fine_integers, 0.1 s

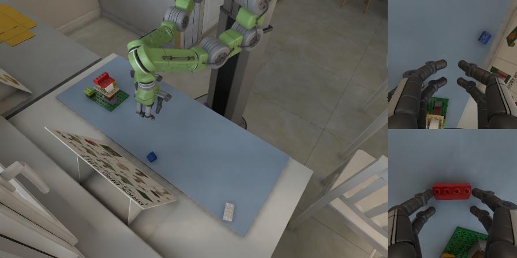R 462 14 32, 0 0 -100, 70 71 0, 67, tips 18 -41 147, 18 42 147, -18 41 147, -18 -41 147. L 531 228 164, -1 -1 -100, 86 51 -1, 19, tips 18 17 146, 18 -17 147, -18 -17 147, -18 17 147. Base. Camera 768 812 919, -36 -46 -81, -83 55 6
46170,1358,3225,-11906,-29043,26,6719,1847,-4097,14687,1842,4222,14688,-1842,4144,14654,-1842,-4130,14672,53138,22776,16351,-15566,-27251,129,1858,1838,1727,14642,1842,-1731,14657,-1842,-1721,14664,-1842,1697,14656,0,0,0

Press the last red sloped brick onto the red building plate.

46181,1307,2973,-11907,-29057,-11,4470,1847,-2893,14687,1842,3014,14688,-1842,2936,14655,-1842,-2922,14672,53104,22961,16118,-15573,-27234,78,1865,1839,1717,14619,1842,-1769,14606,-1842,-1772,14619,-1842,1731,14613,-3,-2,4
